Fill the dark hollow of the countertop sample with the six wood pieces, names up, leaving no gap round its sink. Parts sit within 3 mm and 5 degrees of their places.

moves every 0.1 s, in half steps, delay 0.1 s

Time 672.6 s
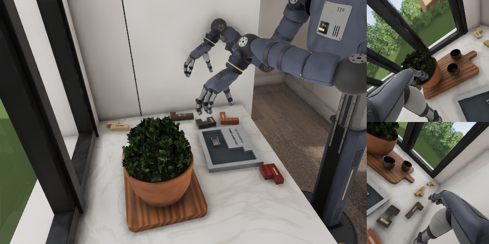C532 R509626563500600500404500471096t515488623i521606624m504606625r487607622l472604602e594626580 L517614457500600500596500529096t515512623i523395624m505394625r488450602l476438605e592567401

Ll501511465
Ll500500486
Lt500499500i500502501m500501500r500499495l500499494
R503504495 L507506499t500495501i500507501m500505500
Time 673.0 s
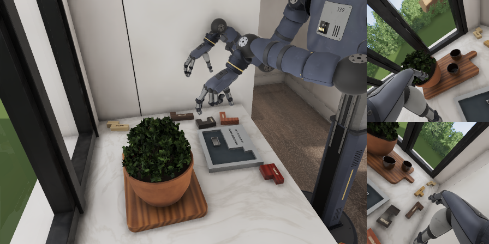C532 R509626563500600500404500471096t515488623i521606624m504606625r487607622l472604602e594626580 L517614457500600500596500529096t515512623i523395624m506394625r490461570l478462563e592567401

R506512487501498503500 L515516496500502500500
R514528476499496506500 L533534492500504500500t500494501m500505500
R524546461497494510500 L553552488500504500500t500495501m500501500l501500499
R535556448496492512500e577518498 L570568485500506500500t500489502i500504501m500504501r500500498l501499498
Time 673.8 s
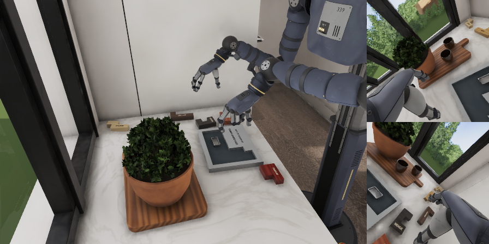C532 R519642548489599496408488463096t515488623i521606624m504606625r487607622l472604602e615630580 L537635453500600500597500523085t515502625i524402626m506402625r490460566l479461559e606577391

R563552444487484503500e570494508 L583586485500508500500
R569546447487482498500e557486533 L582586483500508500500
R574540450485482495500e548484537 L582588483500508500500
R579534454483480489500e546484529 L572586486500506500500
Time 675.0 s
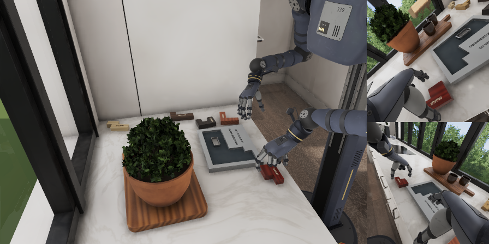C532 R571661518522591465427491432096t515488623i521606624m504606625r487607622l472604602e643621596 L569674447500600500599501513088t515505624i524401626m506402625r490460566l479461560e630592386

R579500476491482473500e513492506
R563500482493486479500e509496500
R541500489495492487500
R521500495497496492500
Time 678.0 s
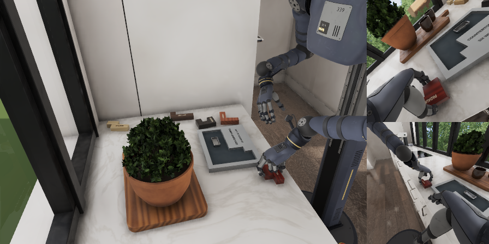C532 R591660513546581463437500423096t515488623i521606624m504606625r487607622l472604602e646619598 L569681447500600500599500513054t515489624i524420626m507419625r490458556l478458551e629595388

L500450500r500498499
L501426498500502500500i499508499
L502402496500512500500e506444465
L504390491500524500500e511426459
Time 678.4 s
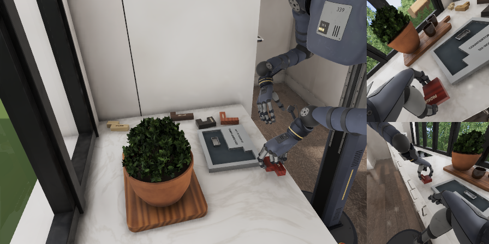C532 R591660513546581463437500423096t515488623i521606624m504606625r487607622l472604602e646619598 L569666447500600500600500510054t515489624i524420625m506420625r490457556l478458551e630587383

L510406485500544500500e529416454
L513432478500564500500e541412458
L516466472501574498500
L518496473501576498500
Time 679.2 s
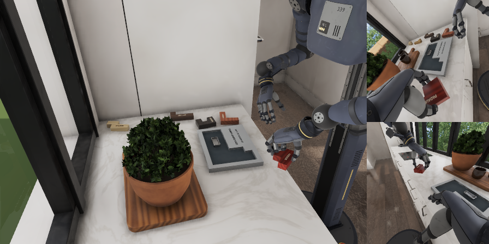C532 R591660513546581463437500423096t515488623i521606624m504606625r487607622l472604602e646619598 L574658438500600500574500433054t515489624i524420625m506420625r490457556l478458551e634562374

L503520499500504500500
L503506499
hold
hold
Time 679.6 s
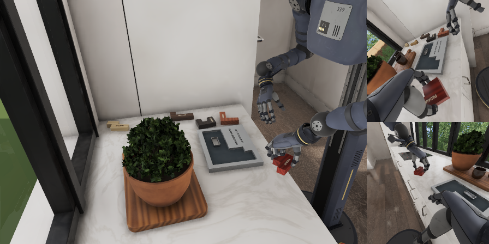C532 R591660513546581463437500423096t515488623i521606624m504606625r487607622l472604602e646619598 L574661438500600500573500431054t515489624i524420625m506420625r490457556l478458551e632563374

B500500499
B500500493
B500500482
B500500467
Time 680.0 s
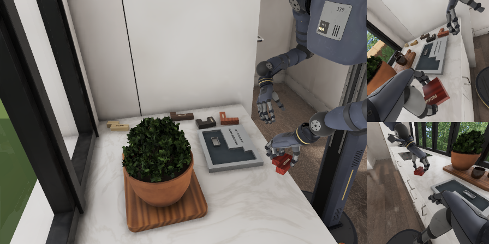C532 R591660514545581462435501424096t515488623i521606624m504606625r487607622l472604602e648619598 L573661440500600500571500430054t515489624i524420625m506420625r490457556l478458551e629563375

B500500455
L498500504 B500500444
R498500504 B500500436
L498498504 B500500430
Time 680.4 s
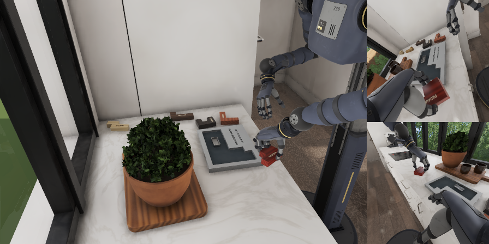C532 R592660524538581455424501435096t515488623i521606624m504606625r487607622l472604602e662619598 L562661454500600500559500419054t515489624i524420625m506420625r490457556l478458551e608563381

L499498502 B500500426
R502500501 B500500425
B500500426
B500500429
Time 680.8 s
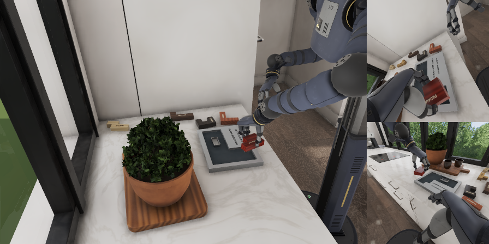C532 R597660538527581448411500454096t515488623i521606624m504606625r487607622l472604602e681619594 L551661476500600500540500408054t515489624i524420625m506420625r490457556l478458551e579563394

B500500435
B500500443
R501500498 B500500454
L501500498 B500500465
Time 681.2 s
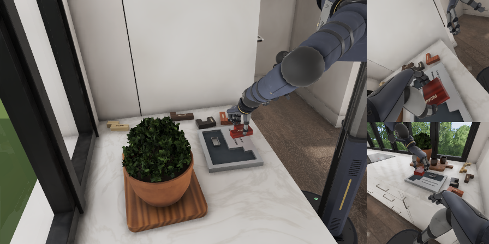C532 R602660547519581444405500469096t515488623i521606624m504606625r487607622l472604602e692619589 L547661493500600500525500403054t515489624i524420625m506420625r490457556l478458551e563563406

B500500478
L502500496
R499500497
hold
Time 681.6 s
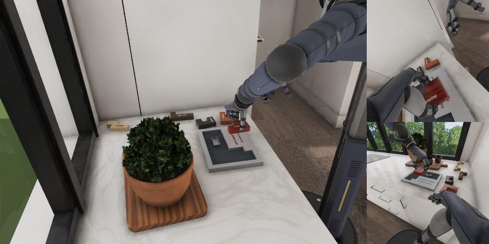C532 R604660549516581443403500474096t515488623i521606624m504606625r487607622l472604602e698619586 L546661499500600500519500402054t515489624i524420625m506420625r490457556l478458551e556563413

hold
L500498500
hold
hold
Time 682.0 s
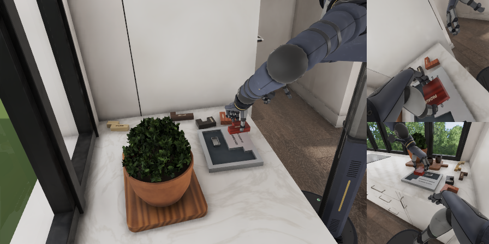C532 R603660549516581443403501474096t515488623i521606624m504606625r487607622l472604602e698619586 L546661498500600500519500402054t515489624i524420625m506420625r490457556l478458551e556563413

hold
L500482500
L500462500
L501432498500504500500e512462479
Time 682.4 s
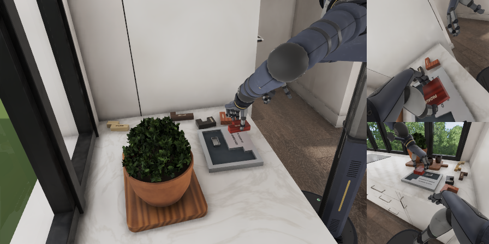C532 R603660549516581443403501474096t515488623i521606624m504606625r487607622l472604602e698619586 L546658498500600500519500402054t515489624i524420625m506420625r490457556l478458551e556562412

L502408496500508500500e522454469
L502396492500518500500e525444468
L504396487498528499500e531456464
L504416482498540499500e534484468
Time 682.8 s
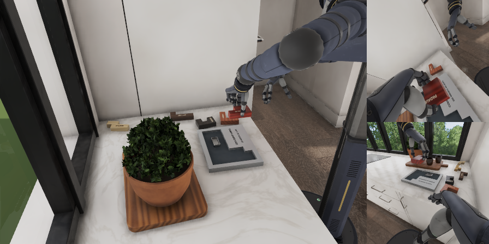C532 R603660549516581443403500474096t515488623i521606624m504606625r487607622l472604602e698619586 L546636497499600500507500400054t515489624i524420625m506420625r490457556l478458551e562550404

L507450477499552497500e523508480
L507474472501560498500e511512492
L506486470501568498500
L506494465500576500500
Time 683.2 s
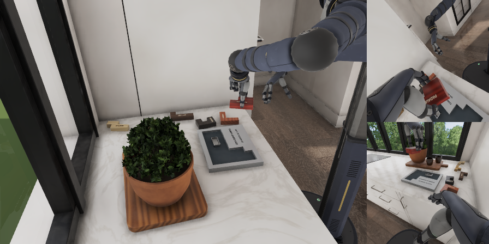C532 R603660549516581443403500474096t515488623i521606624m504606625r487607622l472604602e698619586 L548628491500600500464500407054t515489624i524420625m506420625r490457556l478458551e565552402

L508500466500582500500
L508502466500582500500
L509508464500582500500e470502530
L507518463498580499500e467500535
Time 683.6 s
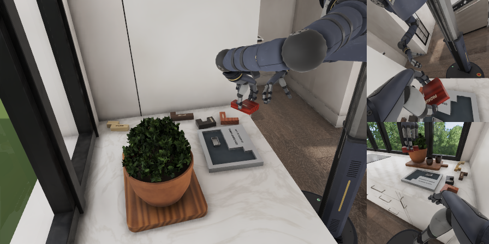C532 R603660549516581443403500474096t515488623i521606624m504606625r487607622l472604602e698619586 L550629483500600501417500444054t515489624i524420625m506420625r490457556l478458551e560553407

L505556467498570499500e464514540
L505600476498554499500e464532545
L504624484499536502500e467546548
L503626490499522502500
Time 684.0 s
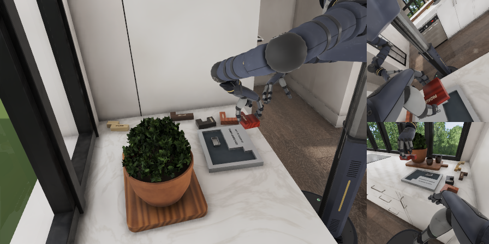C532 R603660549516581443403500474096t515488623i521606624m504606625r487607622l472604602e698619586 L551647478500600500402501482054t515489624i524420625m506420625r490457556l478458551e553559416

L503618495500512500500
L502606496500506500500
L501578498
L500548500t500482498m501509499
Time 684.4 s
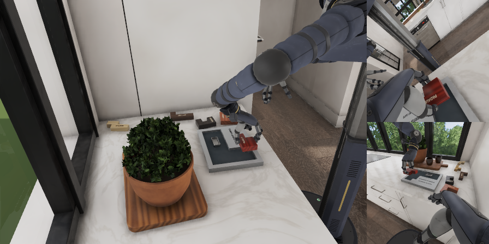C532 R603660549516581443403501474096t515488623i521606624m504606625r487607622l472604602e698619586 L551670477501600500401501488054t515489624i524420625m506420625r490457556l478458551e550571424

L499526502e496508513
L500514500
hold
hold
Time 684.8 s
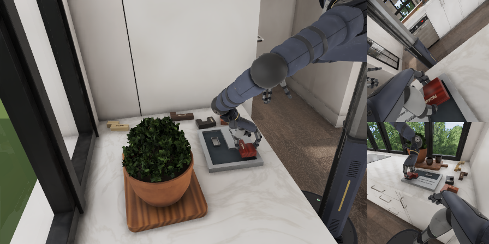C532 R603660549516581443403501474096t515488623i521606624m504606625r487607622l472604602e698619586 L551674477501600500401501488054t514489624i524420625m507419626r490457556l478458551e550572426

Lt501484498m499508498
L500500500
hold
L501502498
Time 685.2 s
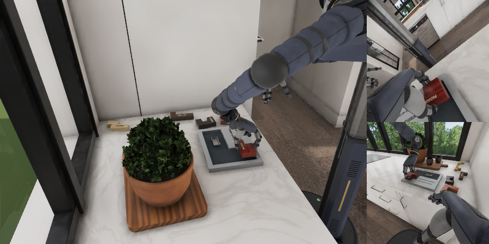C532 R603660549516581443403500474096t515488623i521606624m504606625r487607622l472604602e698619586 L551674477500600500401501488054t514489624i524420625m506420625r490457556l478458551e550572426

L500504496t501482498
L500514496
L499524497
L501524498
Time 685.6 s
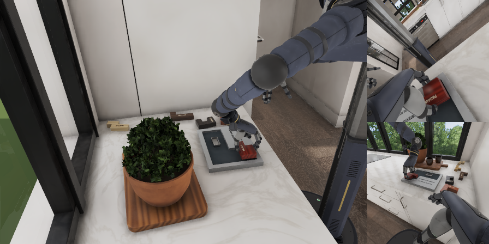C532 R603660549516581443403500474096t515488623i521606624m504606625r487607622l472604602e698619586 L551677476501600500401501488054t514489624i524420625m506420625r490457556l478458551e550574427

L502516501
L504508502
L504504502
hold
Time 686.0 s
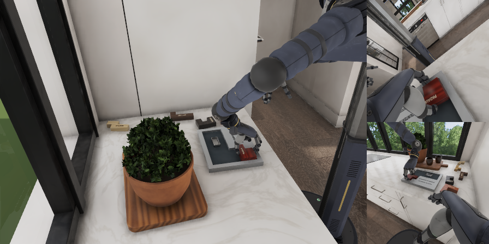C532 R603660549516581443403500474096t515488623i521606624m504606625r487607622l472604602e698619586 L552679476501600500401501488054t514489624i524420625m506420625r490457556l478458551e550576427

Lt502482498m500509498
hold
hold
Lt501490499i500504499m500505499
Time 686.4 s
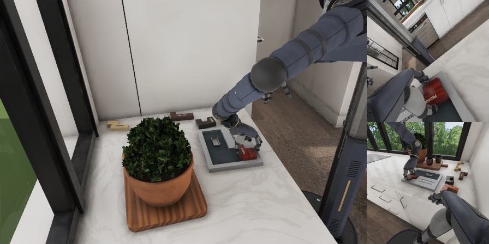C532 R603660549516581443403500474096t515488623i521606624m504606625r487607622l472604602e698619586 L552679476500600500401500488054t515489624i524420625m507420625r490457556l478458551e550576427

L498498499t500499500i500501500m500501500
Lt500501500i500499500m500499500
L500498500t500502500i500497500m500497500
Lt500503500i500496500m500496500
Lt500506500i500493500m500493500r500501502l500501501
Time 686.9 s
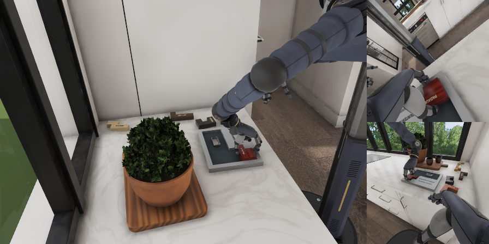C532 R603660549516581443403500474096t515488623i521606624m504606625r487607622l472604602e698619586 L552679476500600500401500488058t515491624i524418625m507418625r490457556l478458551e550576427

Lt500507500i500492500m500492500r500502504l500502503
Lt500504500r500503505l501502506
Lr500501506l500501504
Ll500500502
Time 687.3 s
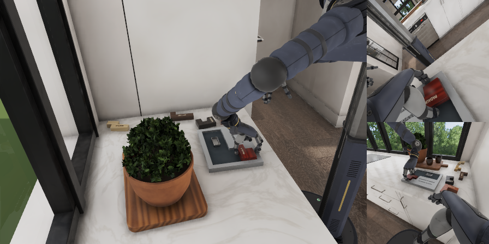C532 R603660549516581443403500474096t515488623i521606624m504606625r487607622l472604602e698619586 L552679476501600500401501488073t515498624i524410625m507410625r490459559l478460554e550576427

Lr500499503l500500502
L500502500r500500502
Lr500500502
Ll501500501
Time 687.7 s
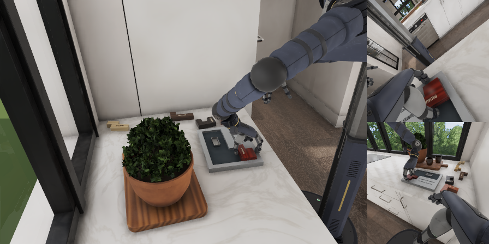C532 R603660549516581443403500474096t515488623i521606624m504606625r487607622l472604602e698619586 L552679476501600500401501488074t515498624i524409625m507409625r490459564l478460558e550576427

Lr500501501
Lr500501501
L500492500t500507500i500493500m500493500l500501501
L500482500
L496466507500494500500
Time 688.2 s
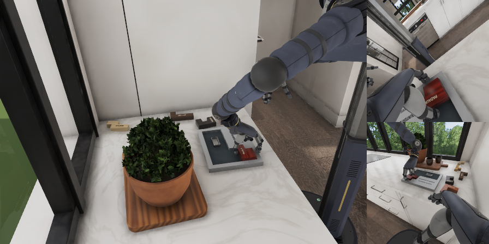C532 R603660549516581443403500474096t515488623i521606624m504606625r487607622l472604602e698619586 L552677476501600500401501488085t514503624i524403625m507403625r490460566l478461559e550575427

L489448517500486500500
L472450539500468500500e496478496
L451468572500446500500e487488518
L436484593500432500500
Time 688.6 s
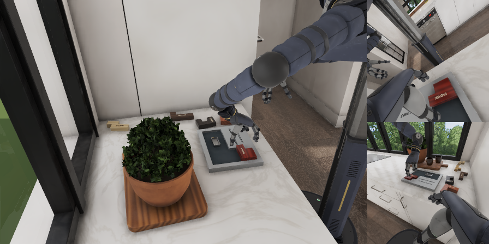C532 R604660549516581443403500474096t515488623i521606624m504606625r487607622l472604602e698619586 L546668485500600500407500464088t514505624i524402625m507402625r490460566l478461559e549571426

L432494600500428500500
L433500599500426500500
L433502599502424501500e488512539
L433500599502424501500e485506544
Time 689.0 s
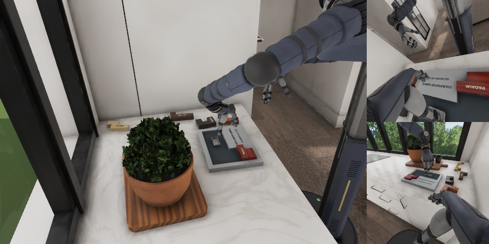C532 R603660549516581443403501474096t515488623i521606624m504606625r487607622l472604602e698619586 L531668506501600500439500421088t514505624i524402625m507402625r490460566l478461559e546574435

L433500599499426502500e484502550
L432500600499426502500e481500560
L432500600501426503500e478490572
L438508594501430503500e479482583
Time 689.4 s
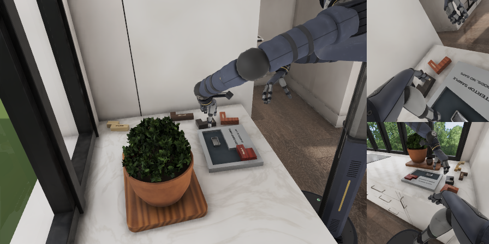C532 R603660549516581443403500474096t515488623i521606624m504606625r487607622l472604602e698619586 L518667525501600500483500401088t514505624i524402625m507402625r490460566l478461559e543574444

L446520582501438503500e482484594
L460530558501454503500
L478532531501476503500
L491524509499492502500
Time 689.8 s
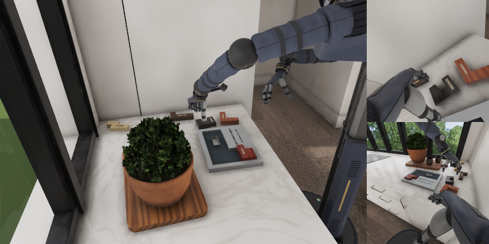C532 R603660549516581443403500474096t515488623i521606624m504606625r487607622l472604602e698619586 L507673541500600500524500403088t514505624i524402625m507402625r490460566l478461559e540573464

L500512500
hold
L500500500
hold
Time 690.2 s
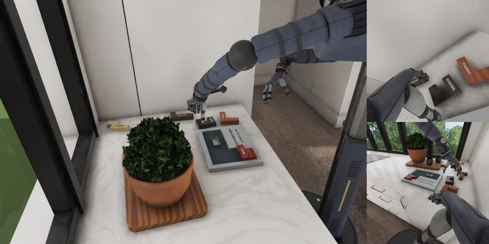C532 R603660549516581443403500474096t515488623i521606624m504606625r487607622l472604602e698619586 L507674541500600500524500403088t514505624i524402625m507402625r490460566l478461559e540574465

L500504500t501492500i500509500m500508500
L502512501500498500500t501488500i500513500m500512500
L502522501t500489500i500512500m500512500
L502530501t500489500i500511500m500512500
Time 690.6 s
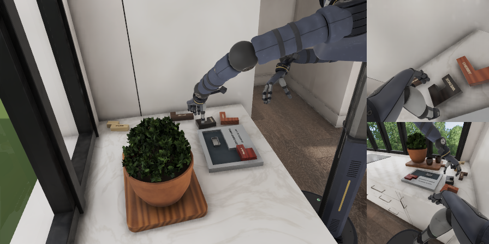C532 R603660549516581443403500474096t515488623i521606624m504606625r487607622l472604602e698619586 L507676541500600500525500403069t515496625i524412625m507411625r490460566l478461559e541575465

L502532501t500496500i500505500m500505500
L500526500t500497500i500504500m500505500
L500518500t500497500i500501500m500501500
Lt500494500i499503500m499503500
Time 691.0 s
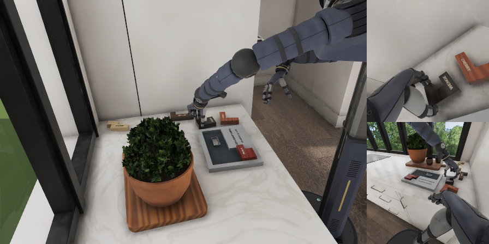C532 R603660549516581443403500474096t515488623i521606624m504606625r487607622l472604602e698619586 L507682541500600500525500403057t515490625i524419625m507419625r490460566l478461559e543582466

Lt501479498i499510499m499509498r500499498l501499498
Lt502467493i499517498m499515496r500500497
Lt503466492i499518497m500516495r500500497l501500497
Lt502468493m500517496r500500497l500500498
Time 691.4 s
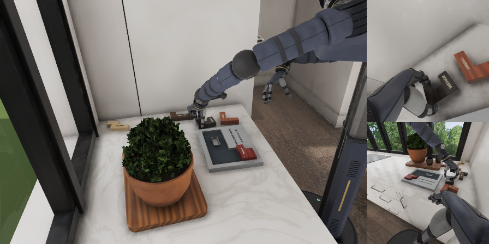C532 R603660549516581443403500474096t515488623i521606624m504606625r487607622l472604602e698619586 L507682541500600500525500403053t515488624i524419625m506419625r490460563l479460557e543583466

Lt502473495i498516498m500515497r500500497l500500498
Lt501477496i499513498m500512497r500500497l500500498
Lt501482498i499510499m500510498r500500497l501499498
Lt501486498i499508499m500508498l501499498
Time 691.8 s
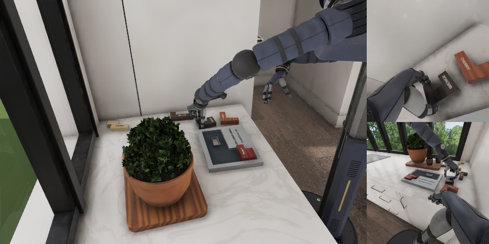C532 R603660549516581443403500474096t515488623i521606624m504606625r487607622l472604602e698619586 L507682541500600500525500403054t515489625i524420625m507420625r490460560l479460554e543583466

Lt501488499i499507500m499506499r500499497l500499498
L501494498t501490499i499506499m499505499l500500498
L501480498t501487499i499507499m500506499l500499498
L501456494t501483498i500508499m500507499r499499499l500499499
L504432482t501481498i500509499m500508498e474422476
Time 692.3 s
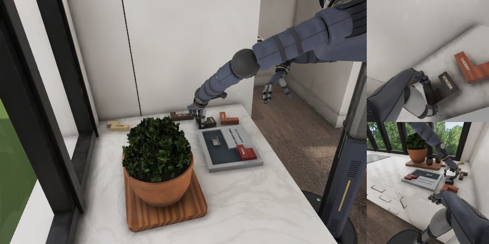C532 R603660549516581443403501474096t515488623i521606624m504606625r487607622l472604602e698619586 L507679541500600500525500403055t515489624i523420625m506420625r490459557l479459552e541578465

L511428450500504500500r500499499e477414446
L522446410500506500500r500499499e492434409
L531470384501506498500m500508499e509462388
L532486373501506498500e525486378
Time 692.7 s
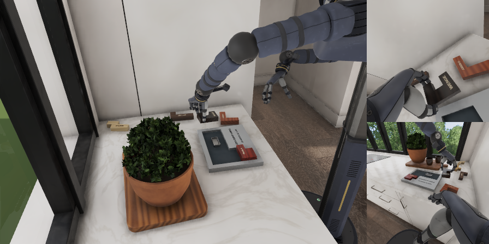C532 R603660549516581443403500474096t515488623i521606624m504606625r487607622l472604602e698619586 L510668530499600500523500403054t515489624i524420625m506420625r490458556l478458551e539565454

L533498371501508498500e540506375
L534502374501508498500
L532500377500508500500
L533500376498506499500
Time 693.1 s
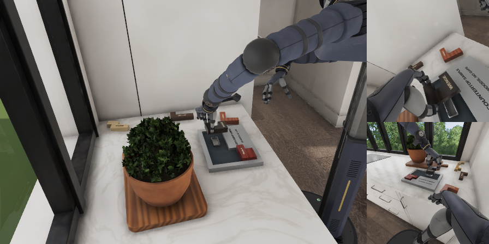C532 R603660549516581443403501474096t515488623i521606624m504606625r487607622l472604602e698619586 L518666500500600501518501402054t515489624i524420625m507420625r490458556l478458551e550565421

L531504379498506499500
L529510387500506500500e561508430
L521518412501506498500
L512522448t501483498r500499499
